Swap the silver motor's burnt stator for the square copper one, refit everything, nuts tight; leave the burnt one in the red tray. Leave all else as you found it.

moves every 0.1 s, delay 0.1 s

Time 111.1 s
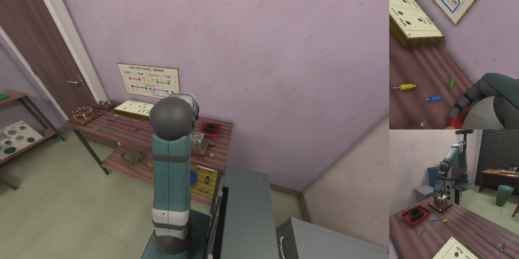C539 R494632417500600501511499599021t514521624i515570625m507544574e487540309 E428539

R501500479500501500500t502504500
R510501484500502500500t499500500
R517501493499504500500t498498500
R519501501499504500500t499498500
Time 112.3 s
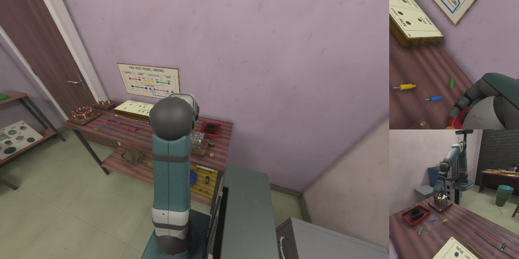C539 R494632417500600501511499599021t515521625i515570625m507544574e487540309 E428539

R501500479500501500500t502504500
R510500484500503500500t500499500
R516500493499504500500t499497500
R519501501499504500500
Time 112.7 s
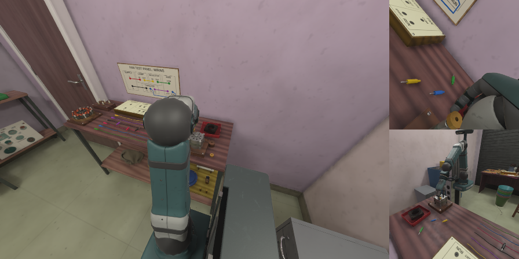C539 R497632411500600501514499599022t516524624i515578626m507544574e487538304 E428539

R517501510t499499500i500490499
R508500517i500492499
R499500520500499500500i500498500
R490500515500498500500i500501500
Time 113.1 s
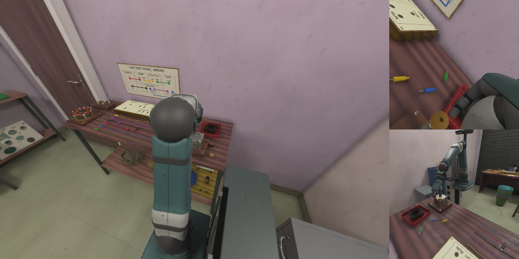C539 R501632417500600500515500599020t514521625i515568625m507544574e488540310 E428539

R484500508500497500500
R482500499500497500500t505507500
R484500490501497500500t507511499i500501500
R492500483t505512499
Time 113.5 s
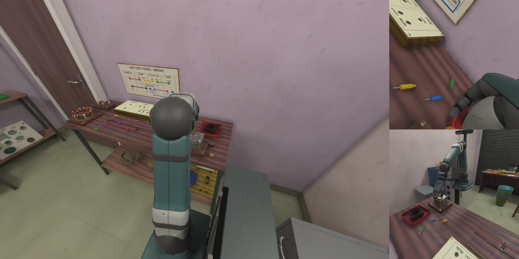C539 R494632417500600500511500599020t515521625i515570625m507544574e487540309 E428539

R501500479500501500500t502504499
R510500485500503500500t500499500
R517501493500504500500t499497500
R519501501499504500500i500494499
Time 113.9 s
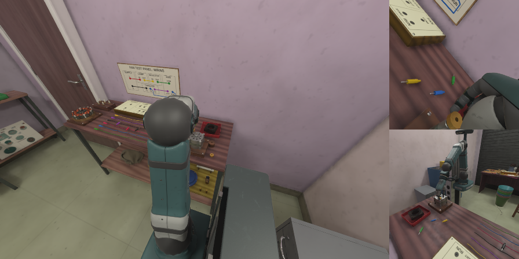C539 R498632411500600501514499599021t516524624i515578626m507544574e487538304 E428539

R516500509499503500500i500491499
R508500517i500493499
R500501521500499500500i500498500
R491501515500497500500i500501500
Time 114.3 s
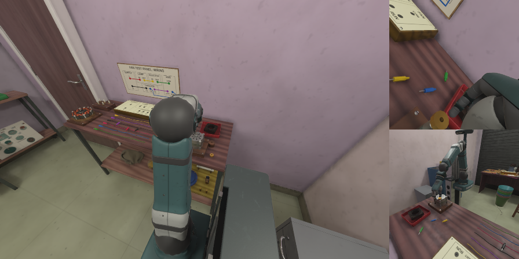C539 R500632418500600500515500599023t513519624i515569625m507544574e488540310 E428539

R483500508500496500500
R481500499501497500500t504507500
R484500490501498500500t507512500
R493500483t505512499
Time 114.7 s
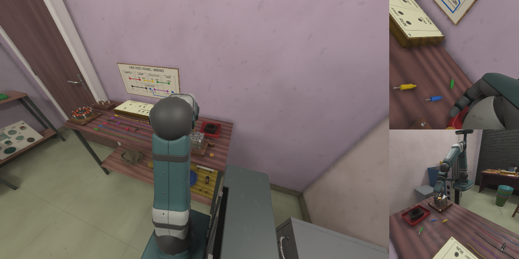C539 R494632417500600501511499599021t515521624i515570625m507544574e487540309 E428539

R501500480500501500500t502504500
R510500484500503500500t499499500
R516500492500504500500
R519501501499504500500
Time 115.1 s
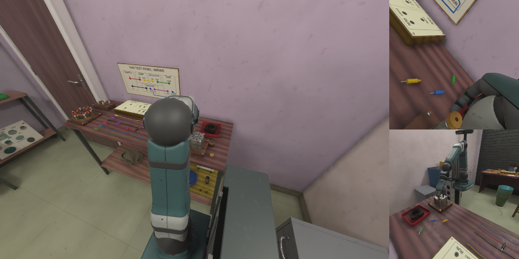C539 R497632411500600501514499599021t516525624i515578626m507544574e487538304 E428539

R517501510499503500500t499499500i499490499
R508500517i500492499
R499500520500499500500i500498500
R490500515500497500500i500501500
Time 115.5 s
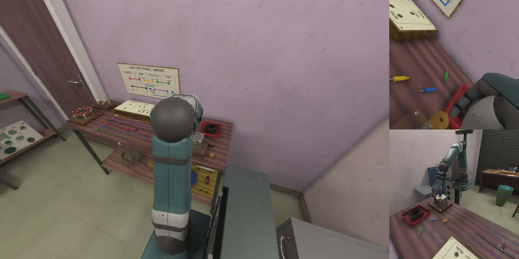C539 R501632417500600500516500599019t514522624i515568625m507544574e488540310 E428539

R484500508500496500500
R482500499501496500500t505506500
R484500490501497500500t508511499
R492500483t507512499
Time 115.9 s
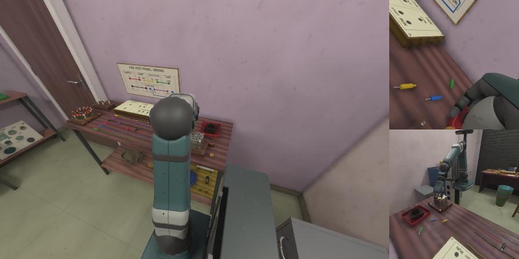C539 R494632417500600500510500599021t514521625i515570625m507544574e487540309 E428539

R501500480500501500500t502504500
R510500485500503500500t499499500
R516501492500504500500
R519501501499504500500i500494500
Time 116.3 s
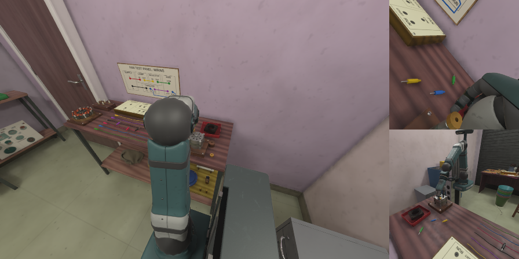C539 R497632411500600501513499599021t516524624i515578626m507544574e487538304 E428539

R517500509499503500500i500491499
R510501511500502500500i501492499
Ri500498500
R502499501i500501500
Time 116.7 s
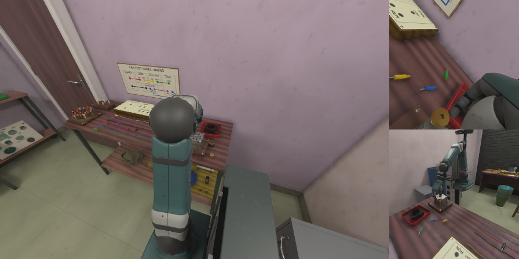C539 R502633414500600501516499599017t516524624i515568625m507544574e488539308 E428539

hold
hold
R498500506500499500500
R494499514500498500500
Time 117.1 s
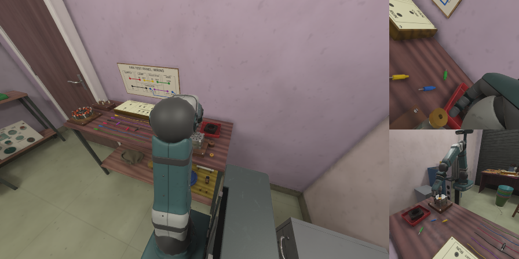C539 R501632417500600501516499599018t515524624i515570625m507544574e488539309 E428539

R489499514500497500500
R483499508500497500500
R481499498500497500500t505506500
R483500490500497500500t507511500
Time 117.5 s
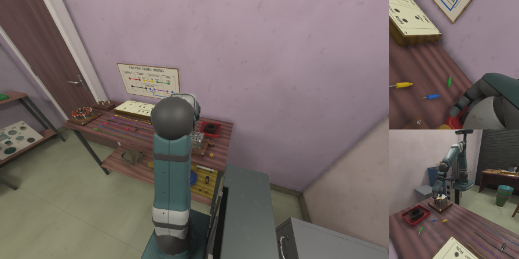C539 R496632418500600500511500599026t512516625i515570625m507544574e487540311 E428539

R492500483500499500500t505511499
R502500479500501500500t502504500
R510500484500503500500t500499500
R516500493500504500500t499498500i500499500
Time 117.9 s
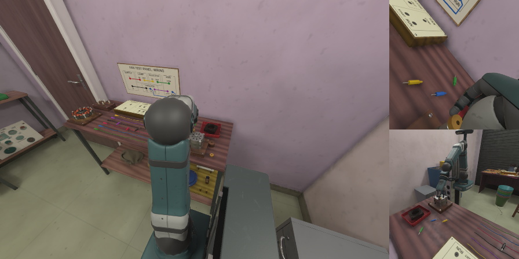C539 R495632411500600501512499599020t516525624i516576626m507544574e487538304 E428539

R519501501499504500500t499498500
R517501510499503500500t499499500i500490499
R508500517i500491499
R500500520500499500500i500498500
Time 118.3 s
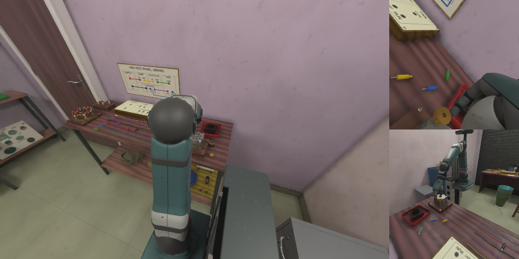C539 R501632415500600500516500599018t515524624i515569625m507544574e488539308 E428539

R491500515500498500500i500501500
R483500508501497500500
R481500499501496500500t505506500
R484500490t507511499
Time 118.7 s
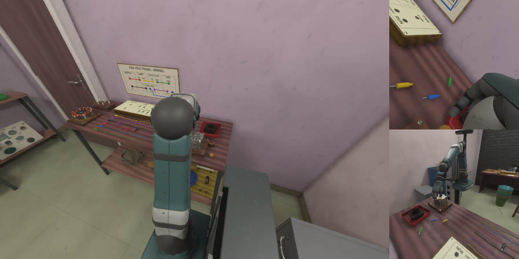C539 R496632418500600500511500599026t512516625i515570625m507544574e487540311 E428539

R493501483t505511499
R501500479500501500500t501504500
R510500484500502500500t500499500
R516500493500504500500t499498500
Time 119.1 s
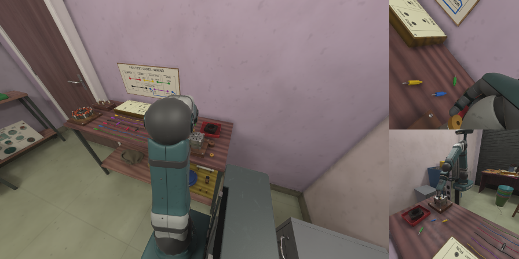C539 R495632411500600501512499599020t516525624i516576626m507544574e487538305 E428539

R519501501499504500500t499498500
R517500509499503500500i500490499
R508500517i500492499
R500501520500499500500i500498500
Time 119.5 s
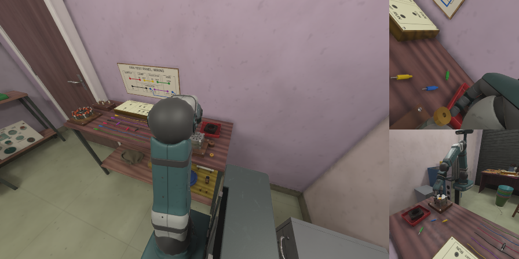C539 R501632415500600500516500599018t516523624i515569625m507544574e488539308 E428539

R491501515500497500500i500501500
R483500508500496500500
R481500499501497500500t504506500
R484500490501498500500t507511499
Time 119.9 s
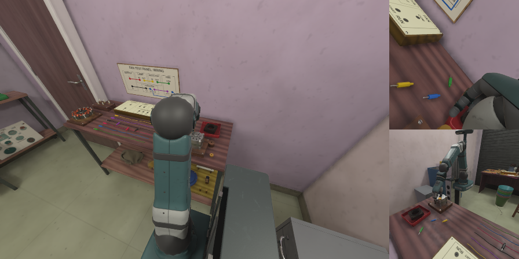C539 R495632418500600500511500599023t514519625i515570625m507544574e487540311 E428539

R492500485t505511499
R499500486t501504500
R503500489500501500500t499499500
R506500490500502500500
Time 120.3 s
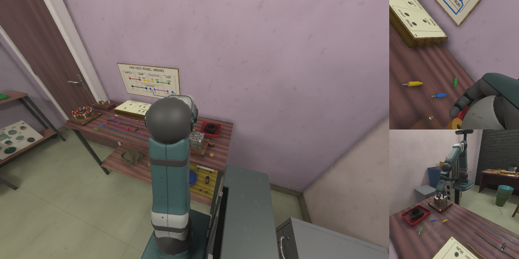C539 R494632413500600501511499599017t516525624i515570625m507544574e486538306 E428539

R509500493500502500500t499498500
R512500495499502500500
R514500498499503500500i499493499
R515500501i499490499
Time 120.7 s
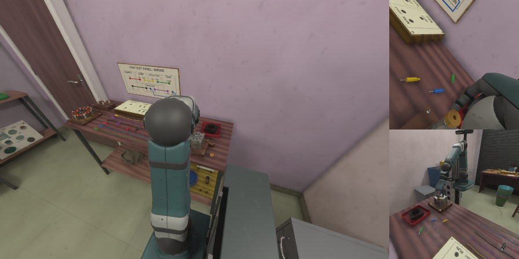C539 R498632411500600501514499599022t515523624i516578626m507544574e487538304 E428539

R513501505500502500500i499489499
R509500509i500490499
R505500512i500497500
R501500512i500502500
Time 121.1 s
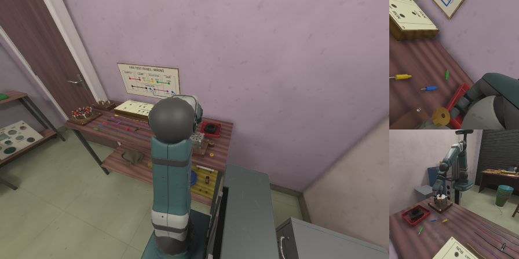C539 R501632415500600500516499599017t515523624i515566625m507544574e488539308 E428539

R497500511500499500500
R493500510i500503500
R490500507500498500500
R488500504500498500500t504505500
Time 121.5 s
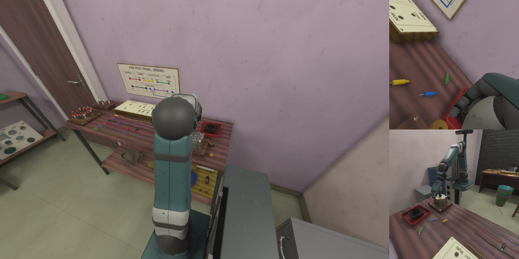C539 R499632419500600500514500599025t510517624i515570625m507544574e488540312 E428539

R488500501501498500500t507508500
R488500498501498500500t509512499
R490500494t508514499
R493500491500499500500t506512498
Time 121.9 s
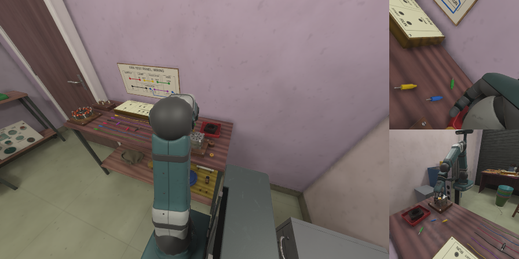C539 R494632417500600501511499599019t516523624i515570625m507544574e487540310 E428539

R497500489t502505499
R500500488t498498500
R503500489500501500500t497495501
R506500490500502500500
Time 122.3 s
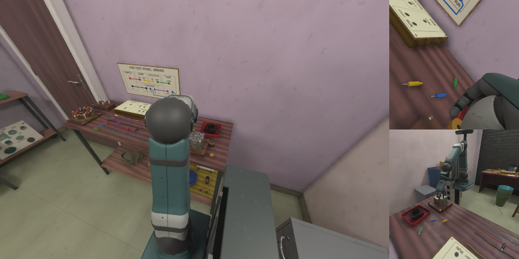C539 R494632413500600501511499599016t517526624i515570625m507544574e486538306 E428539

R509500493500502500500
R512500495499503500500
R514500498499503500500i499493500
R515501502499503500500i498490499
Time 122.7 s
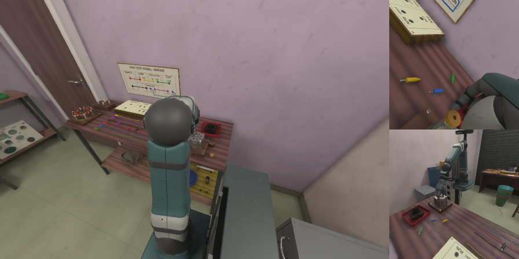C539 R498632411500600501514499599022t516524624i516578626m507544574e487538304 E428539

R513501505i499489499
R509500509500501500500i500491499
R505500511i500498500
R501500512i500502500
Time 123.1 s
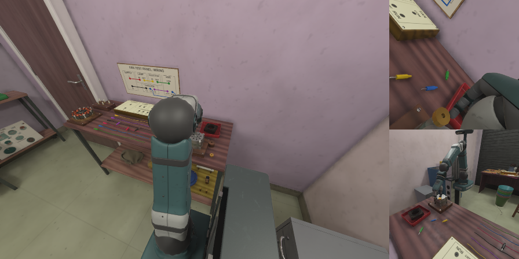C539 R501632416500600500516500599017t516523624i515567625m507544574e488539308 E428539

R497500511500499500500i500503500
R493500510
R491500507500498500500
R488500504500498500500t503505500i500501500
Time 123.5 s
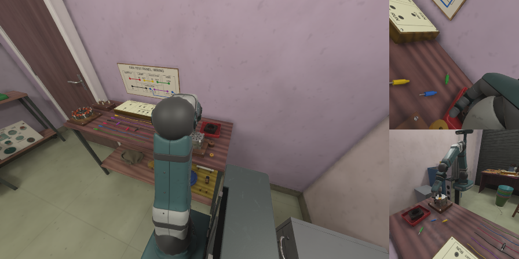C539 R499632419500600500514500599024t510517624i515570625m507544574e488540312 E428539

R487500501501498500500t507508500
R488500498501498500500t511510500
R489500494t514512499
R492500491500499500500t514513499
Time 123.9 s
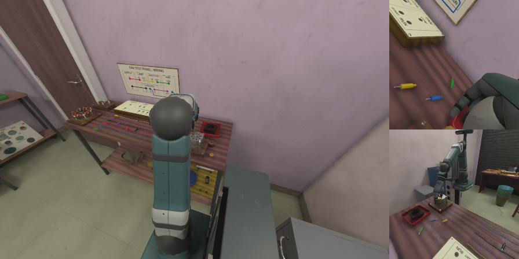C539 R494632417500600501511499599020t515522625i515570625m507544574e487540310 E428539

R502500492500501500500t506507499
R512499495500503500500t498499500
R511500498t495496501
R505500500500501500500t496495501
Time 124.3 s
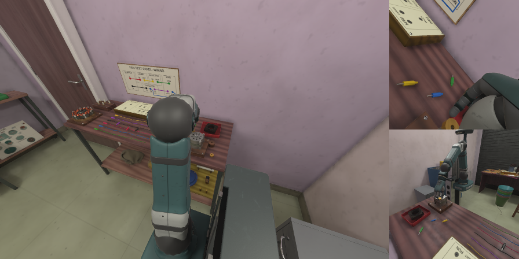C539 R497632415500600500513500599016t517526624i515570625m507544574e487539308 E428539

Rt498497500
hold
Rt499497500i500502500
R500492500i500503500
R501481499
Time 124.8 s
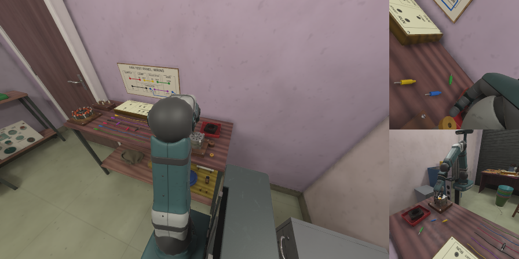C539 R497632415500600500513500599020t515522624i515571625m507544574e487539307 E428539

R509477490500502500500
R520480479500505500500t500499500
R528487470500507500500
R532495466500508500500
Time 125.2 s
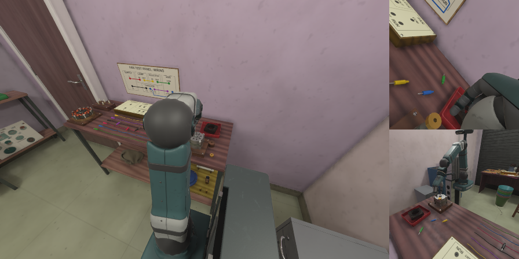C539 R503623409500600501518499598023t515521624i515573625m507544574e487536298 E428539

R534499465499509500500
R535500464499510500500
R535506465500510500500
R533514467500510500500
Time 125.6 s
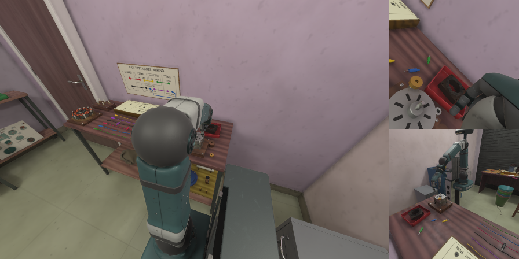C539 R517623393500600501532499595023t515520624i515573625m507544574e486534287 E428539

R526526474499508500500
R518537483499505499500
R511542491
R506540496
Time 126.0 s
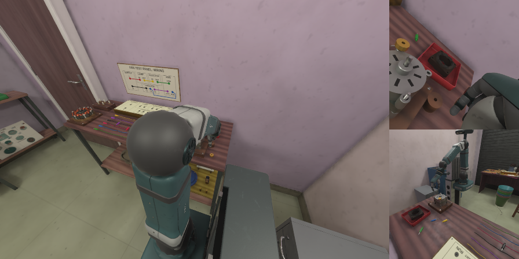C539 R526636384500600501541500591023t515520624i515573625m507544574e488535290 E428539

R503533498500501500500
R501526499
R501516500
hold
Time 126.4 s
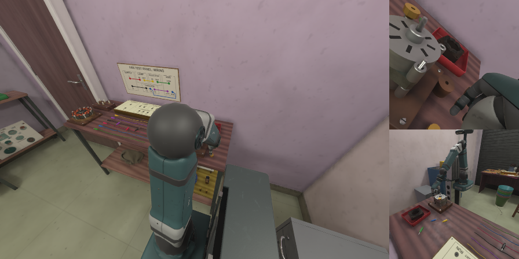C539 R527650383500600501542500591023t515520624i515573625m507544574e491536297 E428539

hold
hold
hold
R499509501
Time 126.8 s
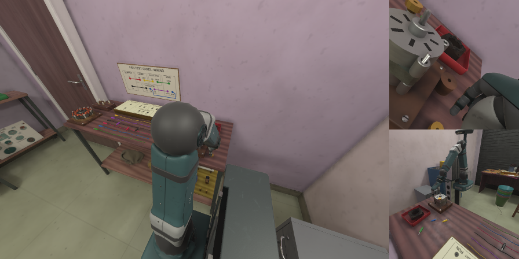C539 R527650383500600501542500591023t515520624i515573625m507544574e491536297 E428539

R499517502500499500500
R500518502
R500515501
R499509500
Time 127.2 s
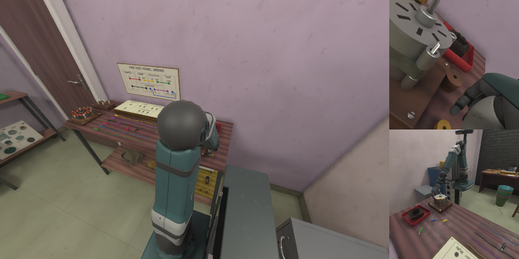C539 R527657384500600500541500591023t515520624i515573625m507544574e494538303 E428539

hold
hold
hold
Rt500505500i500496500
hold
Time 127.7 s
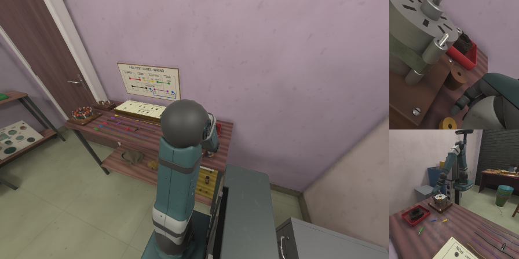C539 R527657384500600500541500591023t515521624i515573625m507544574e494538303 E428539

Rt500505500i500496500
Rt500505500i500495500
Rt500504500
Rt500504500i500495500
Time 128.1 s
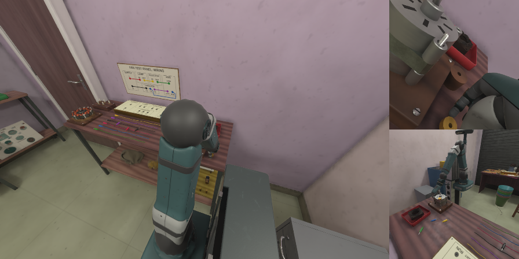C539 R527657384500600500541500591013t515528624i515567625m507544574e494538303 E428539

Rt500504500i500495500
Rt500501500i500499500
Rt500505498i501495498m500500499
Rt500509497i501492497m500500497
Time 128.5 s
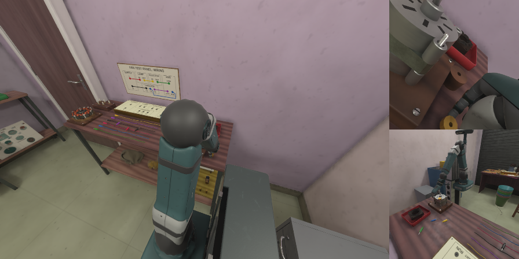C539 R527657384500600500541499591011t515528625i515565625m507544574e494538303 E428539

R500494500t501510497i502490497
R500483500i501491498m500500497
R500470500m500500497
R499459500m500500497
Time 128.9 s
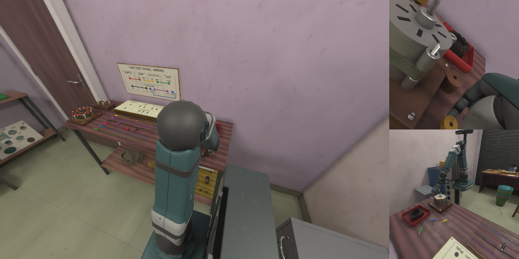C539 R527648384500600501541499591010t515530624i515565625m507544570e492537298 E428539

R497451501499499500500m500500497
R494449503499498500500
R486454507500496500500m500500497
R475463512500493500500
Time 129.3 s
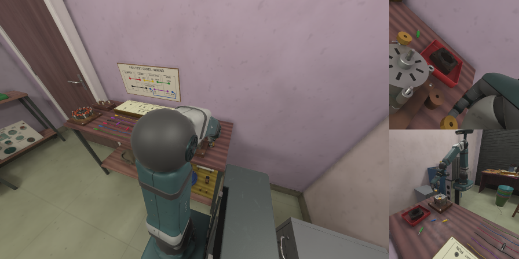C539 R523629385500600500538500592010t515530624i515565625m507544567e486534286 E428539

R468476516500491500500m500500497
R466492517500491500500
R471506513500493501500
R482513508500496501500m500501498
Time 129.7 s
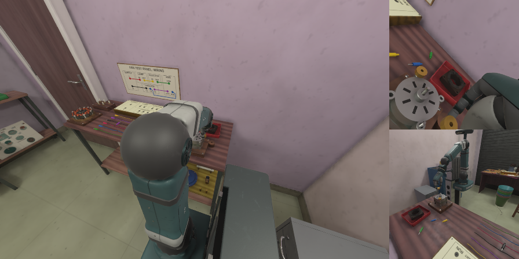C539 R511624392500600500526500596010t515530624i515565625m507544564e485534286 E428539

R491512504
R496506502500499500500
hold
R499500500
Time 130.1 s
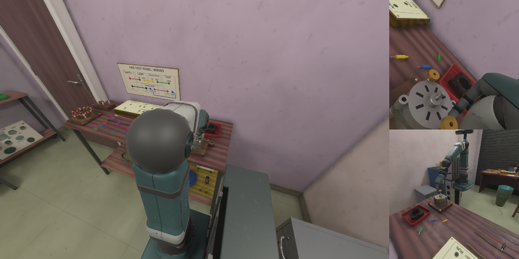C539 R508628393500600500524500597010t515530624i515565625m507545562e486535288 E428539

hold
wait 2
R500502498
R499503497
R499502498
